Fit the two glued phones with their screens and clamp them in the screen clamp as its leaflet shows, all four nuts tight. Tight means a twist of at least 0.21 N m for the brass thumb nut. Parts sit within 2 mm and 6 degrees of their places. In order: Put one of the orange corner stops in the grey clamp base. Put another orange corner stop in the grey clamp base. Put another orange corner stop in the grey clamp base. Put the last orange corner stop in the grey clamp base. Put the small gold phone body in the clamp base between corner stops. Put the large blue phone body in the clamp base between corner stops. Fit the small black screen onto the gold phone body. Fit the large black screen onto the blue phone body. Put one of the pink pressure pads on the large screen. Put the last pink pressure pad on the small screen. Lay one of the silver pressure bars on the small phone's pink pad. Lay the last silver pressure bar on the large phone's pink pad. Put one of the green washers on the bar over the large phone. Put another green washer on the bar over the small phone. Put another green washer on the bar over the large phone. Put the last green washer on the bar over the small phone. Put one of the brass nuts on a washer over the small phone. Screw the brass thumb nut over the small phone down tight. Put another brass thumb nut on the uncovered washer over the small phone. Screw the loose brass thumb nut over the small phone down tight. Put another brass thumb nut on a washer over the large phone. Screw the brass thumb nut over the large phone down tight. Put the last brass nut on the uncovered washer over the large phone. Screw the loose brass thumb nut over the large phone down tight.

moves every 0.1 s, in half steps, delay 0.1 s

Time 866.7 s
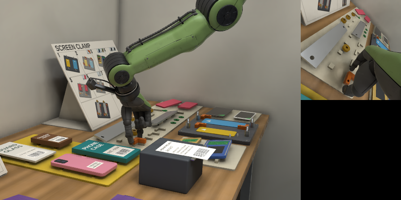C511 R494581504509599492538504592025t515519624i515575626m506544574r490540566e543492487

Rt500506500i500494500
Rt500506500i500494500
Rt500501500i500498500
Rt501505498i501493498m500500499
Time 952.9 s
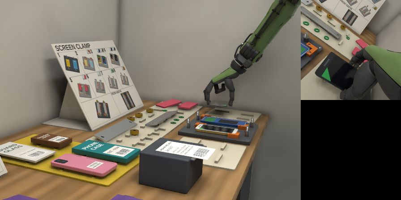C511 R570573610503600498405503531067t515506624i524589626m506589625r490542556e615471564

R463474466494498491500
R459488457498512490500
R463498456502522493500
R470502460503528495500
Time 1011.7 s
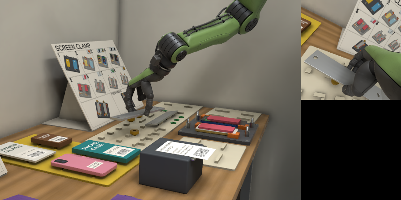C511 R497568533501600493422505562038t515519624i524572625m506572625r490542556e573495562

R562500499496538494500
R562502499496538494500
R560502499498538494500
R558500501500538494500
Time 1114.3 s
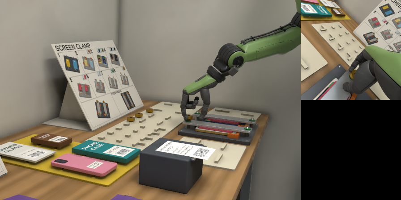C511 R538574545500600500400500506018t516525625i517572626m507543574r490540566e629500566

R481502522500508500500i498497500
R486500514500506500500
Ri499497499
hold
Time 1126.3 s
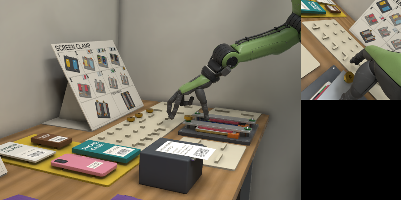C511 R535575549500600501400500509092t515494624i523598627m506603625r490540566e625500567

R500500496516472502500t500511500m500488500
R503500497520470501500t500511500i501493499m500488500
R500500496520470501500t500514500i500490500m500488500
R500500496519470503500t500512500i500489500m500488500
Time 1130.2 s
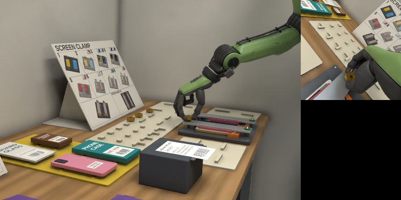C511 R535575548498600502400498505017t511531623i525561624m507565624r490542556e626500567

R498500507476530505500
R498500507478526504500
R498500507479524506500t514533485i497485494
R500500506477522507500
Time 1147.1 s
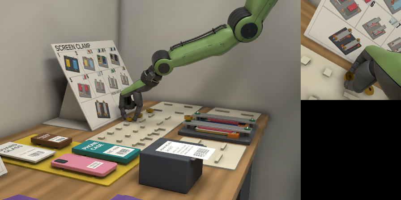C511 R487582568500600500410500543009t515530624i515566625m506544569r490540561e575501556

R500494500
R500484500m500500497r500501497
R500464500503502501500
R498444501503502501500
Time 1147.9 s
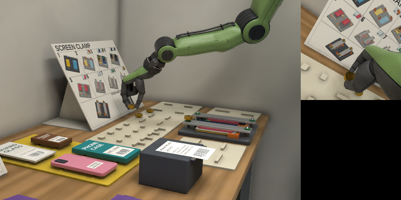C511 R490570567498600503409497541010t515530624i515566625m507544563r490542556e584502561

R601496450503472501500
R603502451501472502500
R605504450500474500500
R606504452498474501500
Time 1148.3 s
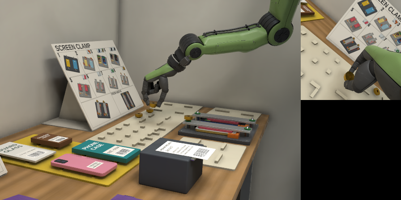C511 R509567558496600505403495524010t515530624i515566625m507545563r490543556e605503567

R606504452497474499500
R607502454497476499500
R607502454497476499500
R609502455497478497500
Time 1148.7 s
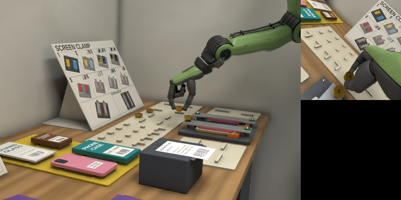C511 R530567549495600503400495506010t515530624i515566625m507545563r490543556e623499570

R610500457497480497500
R609498460497480497500
R610500462497482497500
R610500462495484498500
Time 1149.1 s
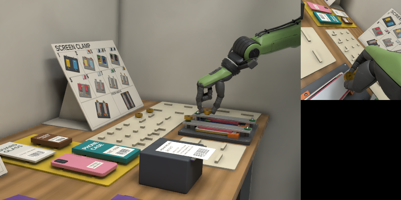C511 R551567541497600500400497491010t515530624i515566625m507545563r490543556e641493569

R605498466495488498500
R593496470497490497500
R572502476
R548514486
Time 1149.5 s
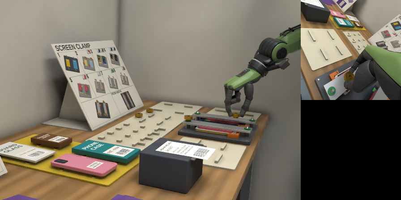C511 R572567534498600498402498482010t515530624i515566625m507545563r490543556e657486565

R528518494499500498500
R512510497
hold
hold
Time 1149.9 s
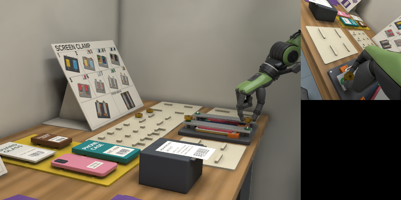C511 R578570531499600497402499481010t515530624i515566625m507545563r490543556e661484560

hold
R500506500501498502500
R501510502
R500512500499498503500
R500512500
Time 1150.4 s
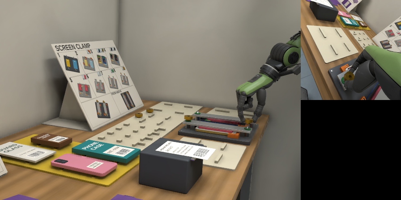C511 R579571532499600498402498480010t515530624i515566625m507545563r490543556e661484560

R500510500501500502500
R500508500500500500500
hold
R500502500
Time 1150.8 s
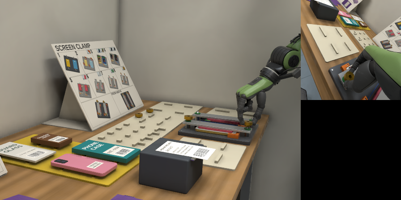C511 R579573532497600497402497480010t515530624i515566625m507545563r490543556e661485559

hold
hold
R500500500495508498500
R499502503490516495500
R500502504483522496500
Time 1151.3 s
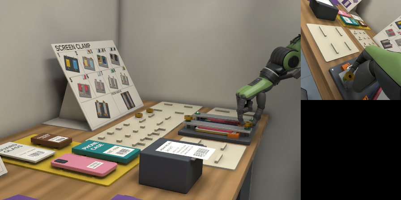C511 R579573531498600496402497482010t515530624i515566625m507545563r490543556e661485559

R500502504480524497500
R500502504476526499500
R500502506475526501500
R502502506473526502500
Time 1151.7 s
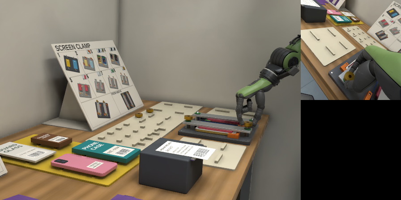C511 R579573532499599483400498498010t515530624i515566625m507545563r490543556e660484561

R502502506473524502500
R502504506475522503500
R501504504477518502500t501510497i502489497
R501502504486512501500t500504499i501496499
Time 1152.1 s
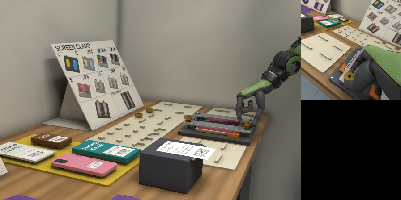C511 R579573532492594466401498516010t515530624i515566625m507545563r490543556e660483564

Rt500499500i500501500
Rt500498500i500502500
Rt500497500i500503500
Ri500503500
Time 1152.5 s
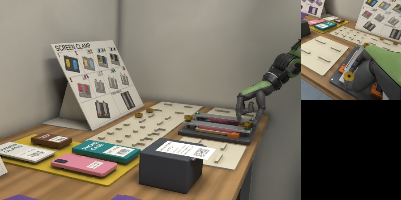C511 R579573532490591460402498521012t515528624i515568625m507545563r490543556e660483565

Rt500498500
R499500498t500497500i499500500m500499504r500499504
Rm500498507r500499505
Ri500499500m500499509r500499505
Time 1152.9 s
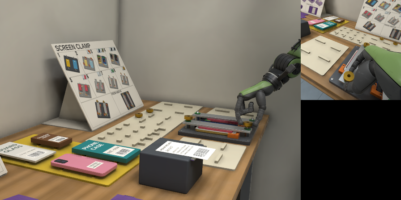C511 R579574532490591460402498521016t515526624i515570625m507544564r490542557e660483564

Rm500500503r500499506
Rm500500502r500499505
Rm500500502
hold
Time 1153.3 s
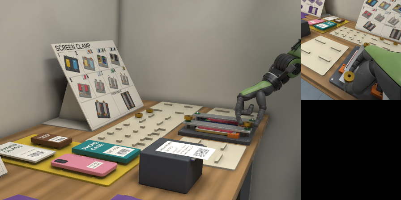C511 R579574532490591460402498521017t515524624i515570625m507543570r490541564e660483564

R497500499504496500500m500500502r500500501
R497500497510492498500m500501502
R497498497516488498500
R497498497518484497500
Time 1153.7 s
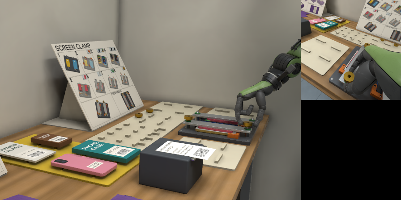C511 R579574532491593463402498519017t515524624i515570625m507543573r490540566e660483564

R499498496520482496500
R499498496520482496500
R499498496519482499500
R499500496517482500500
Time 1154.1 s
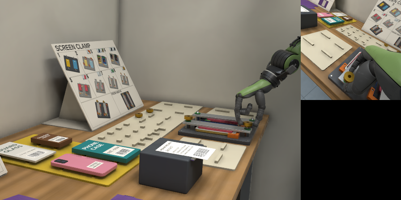C511 R578573532497597476400498507017t515524624i515570625m507544574r490540566e660484563

R500500496517482500500
R500498496515482500500
R501498497515482500500
R501500497516482502500
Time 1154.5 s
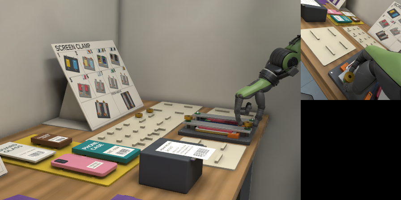C511 R578574532499599487400498494017t515524624i515570625m507544574r490540566e660485561

R501500497514482503500
R501498497513482501500
R510498505511488500500
R519500510506494498500
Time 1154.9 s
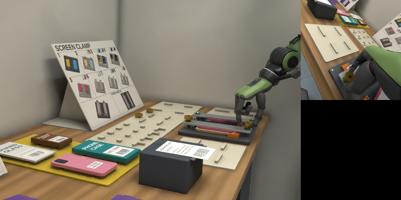C511 R578573532499600497402498481017t515524624i515570625m507544574r490540566e660486559

R519502516503498497500
R514502520501498497500
R514502525i500494499
R508502525i500493499
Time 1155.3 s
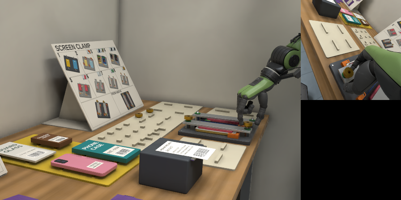C511 R581573534500600500403500477020t515524624i515575626m507544574r490540566e661484562

R468502511500506500500i501492499
R430500491500510500500i501493499
R442498478i500499500
R485500474500500500500i500502500
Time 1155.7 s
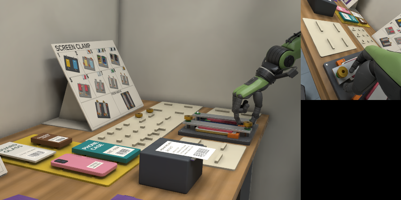C511 R576574537500600500402500480017t515524624i515568625m507544574r490540566e657486564

R513500478
R517500483
R510500481t508501501
R505500479500500500500t509502500
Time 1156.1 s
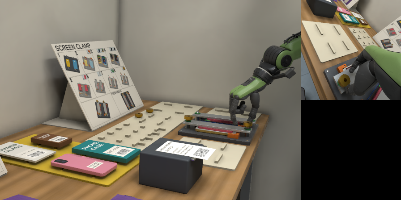C511 R575573533500600500402500480019t509522624i515570625m507544574r490540566e658488560

R496500478t510503500
R491500478t509506500
R488498475t507508499
R486498471t503510499
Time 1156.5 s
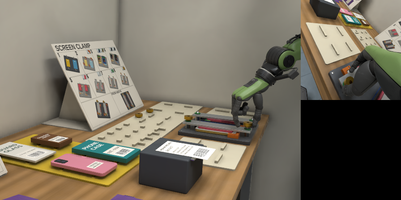C511 R576574529501600500402501480024t517518625i515570625m507544574r490540566e659489555

Rt501509499
R497500493500500500500t497502500
Rt495498500
hold
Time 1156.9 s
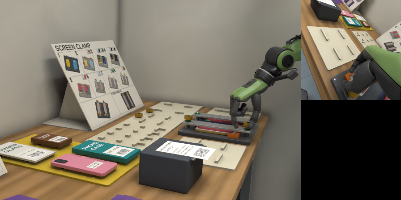C511 R574574525500600500402500479014t520527624i515570625m507544574r490540566e659490551

R507500502t497497500
R544500509500496500500
R577500517
R559500524500496500500
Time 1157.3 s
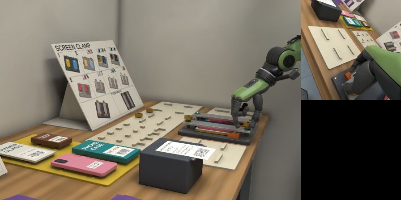C511 R576573526500600500402500479017t515524624i515570625m507544574r490540566e661489552

R513500523
R484502519500500500500
R479502519i498500500
R483502524i497498500
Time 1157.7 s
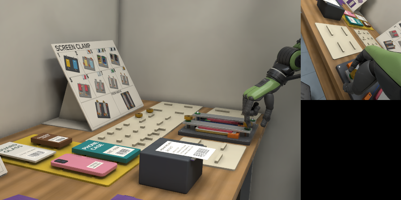C511 R583573529499600500403500477019t515524624i517571625m507544574r490540566e664484556

R493502526
R501504523i498494499
R508504520i499492499
R509504522i500490499
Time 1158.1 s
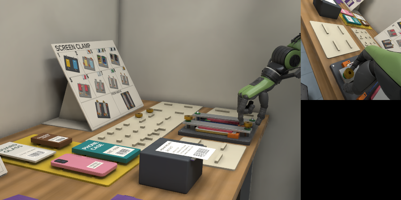C511 R581573533499600500403499477021t515523624i514576626m507544574r490540566e662484561

R503504525i501489499
R466502511500504500500i501489498
R430502491500510500500i501492498
R444500477i500501500
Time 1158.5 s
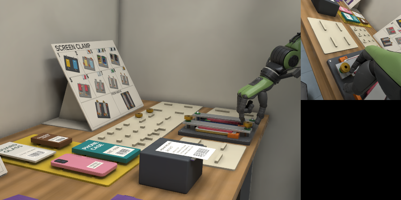C511 R580574537500600500402500478017t515523624i515566625m507544574r490540566e659483565

R485500474502502499500i500505501
R513500478500498500500
R517498483500498500500t505501500
R511498483t508502500
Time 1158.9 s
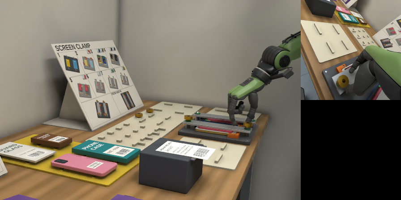C511 R574574533500600500402500480019t509522624i515569625m507544574r490540566e657488560

R503500480
R495500476t508504500
R491498476t508506500
R488498475t507509500
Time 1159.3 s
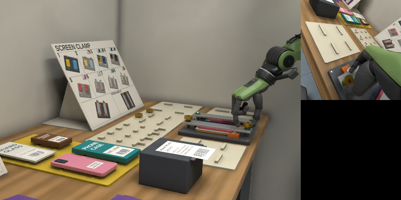C511 R576574530501600500402501480023t513518625i515569625m507544574r490540566e659488556

R494498474501498502500t504510499
R533500491501496502500t501509499
R573500512500496500500t497502499
R561500524t495498500
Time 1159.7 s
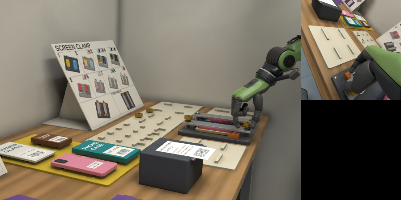C511 R576574526500600500402500478015t520527624i515570625m507544574r490540566e660489552

R515500522t496496500
R486502518
R478502519
R475502518499502498500
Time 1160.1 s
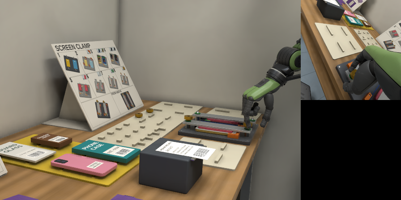C511 R583573529500600500403500477018t516524624i517572626m507544574r490540566e664484556

R474504515t499500500i498495499
R481502505500502500500i498495499
R489502500500502500500i499496499
Ri500499500
